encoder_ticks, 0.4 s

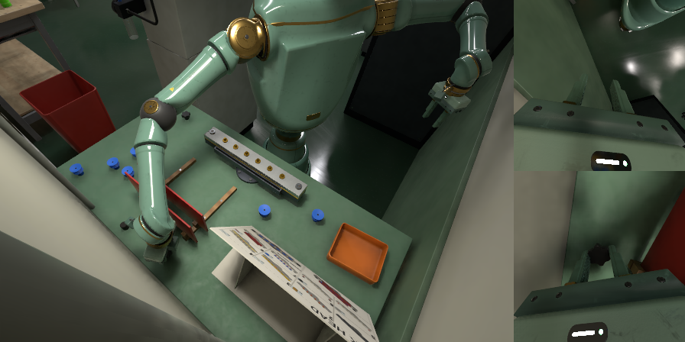R joints 44 68 -54 60 98 -88 -42, 397 -631 878, -7 -13 -99, -85 52 -1, 34. L joints 115 83 -121 126 -123 96 -80, 341 374 1030, 0 0 -100, -100 8 0, 42. Torso joints 398. Base. Camera 731 -487 1657, -53 24 -81, 38 92 2
2550,2817,1432,2733,3162,1050,1572,34,3360,2988,677,3485,650,3143,1133,42,398,0,0,2048

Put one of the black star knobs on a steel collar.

2559,2837,1435,2763,3176,1020,1594,1,3361,2989,676,3486,649,3143,1132,42,398,0,0,2048
